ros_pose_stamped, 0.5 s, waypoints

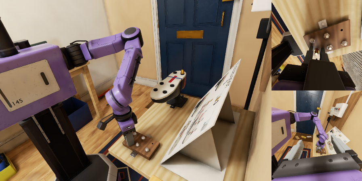R 364 -90 1174, -6 99 -15, 90 12 41, 94. L 445 199 812, 0 0 -100, 93 -37 0, 26. Camera 827 -36 1293, -67 55 -50, 69 71 -14
right_pose: {position: {x: 0.3641, y: -0.0901, z: 1.1735}, orientation: {x: -0.392, y: -0.651, z: -0.537, w: 0.367}}
right_gripper: {position: 0.0940}
left_pose: {position: {x: 0.4453, y: 0.1989, z: 0.8118}, orientation: {x: -0.828, y: -0.560, z: 0.001, w: 0.002}}
left_gripper: {position: 0.0265}

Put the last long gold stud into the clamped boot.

right_pose: {position: {x: 0.3640, y: -0.0898, z: 1.1735}, orientation: {x: -0.392, y: -0.651, z: -0.537, w: 0.367}}
left_pose: {position: {x: 0.4451, y: 0.1990, z: 0.8119}, orientation: {x: -0.829, y: -0.559, z: -0.001, w: 0.002}}
left_gripper: {position: 0.0095}
